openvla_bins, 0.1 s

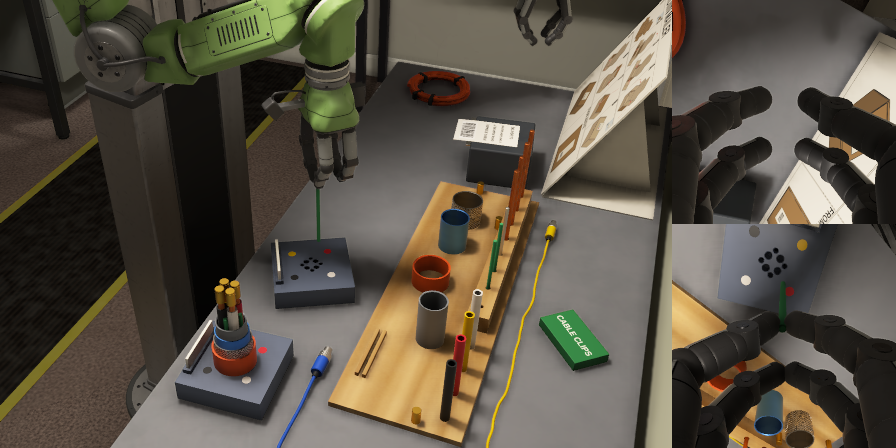R -11 -73 1150, 0 80 61, -38 -56 74, 1, tips 18 -9 147, 18 8 147, -18 6 146, -18 -6 146. L 410 -382 1598, 0 80 60, 100 -2 2, 15, tips 18 16 147, 18 -15 147, -18 -15 147, -18 15 147. Base. Camera 1626, 0 -79 -61

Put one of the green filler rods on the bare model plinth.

126 129 131 127 126 127 0 128 128 128 128 128 128 128 128 128 128 128 128 128 128 128 128 128 128 31 128 128 128 128 128 128 128 128 128 128 128 128 128 128 128
